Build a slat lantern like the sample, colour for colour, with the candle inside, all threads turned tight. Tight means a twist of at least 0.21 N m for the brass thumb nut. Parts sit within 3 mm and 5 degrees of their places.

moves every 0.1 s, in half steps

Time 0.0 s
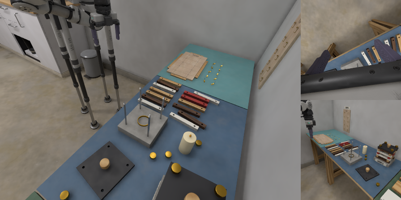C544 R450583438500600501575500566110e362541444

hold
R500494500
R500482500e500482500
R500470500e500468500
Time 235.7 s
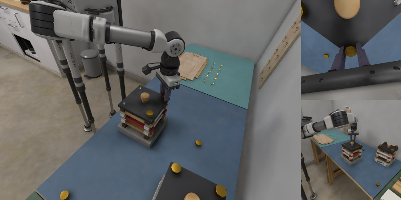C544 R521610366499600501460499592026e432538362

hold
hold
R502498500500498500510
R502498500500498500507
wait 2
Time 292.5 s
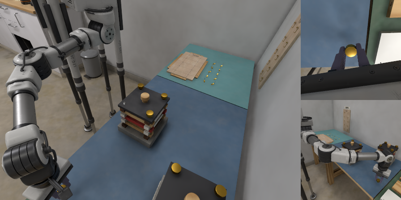C544 R438642286500600500471500404026e399578367

R530406545500450500500
R536418560502446500500
R542426566502442500500
R545436571502440500500
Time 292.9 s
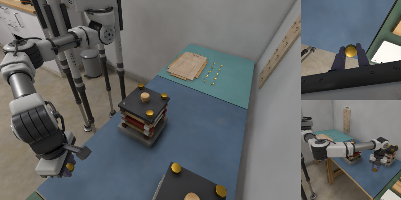C544 R445626298499600500509500400026e393570370

R547444573502440500500
R547452575502438500500
R547456577502438500500
R549462577502440498500
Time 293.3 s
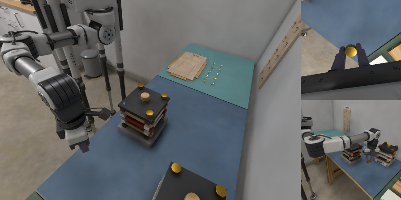C544 R454616313499600500549501413026e389565373

R551464579502440498500
R552468581500440500500
R554468586500438500500
R556472588502440500500
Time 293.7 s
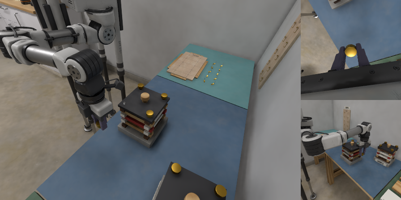C544 R465610329499600500581500441026e388562374

R556476588502442500500e509498493
R556480586502448500500e511504489
R552484581502454498500e517498488
R543490571502464500500e517496488
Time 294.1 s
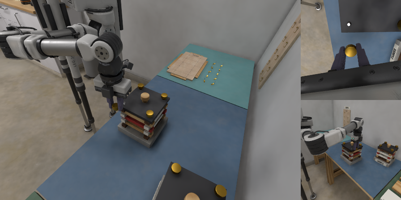C544 R475606346500600501596500472026e390561373

R533494553500474500500
R521498534500486500500
R511498515
hold
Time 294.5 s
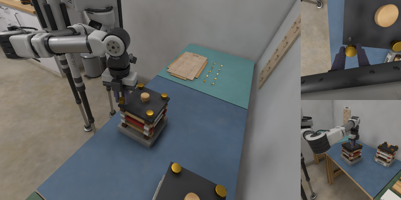C544 R479605352499600500598501481026e393561371

hold
hold
R501502508
R504502518
R506504521
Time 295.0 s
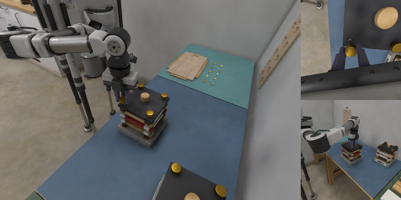C544 R479605354499600501598501481026e393561371

R504504517
R503508510
R502512504
R500514500
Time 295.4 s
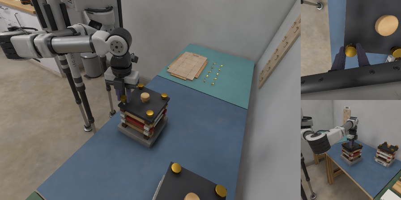C544 R480607356499600501598501480026e393561371

R500516500
R500512500
R500508500
hold
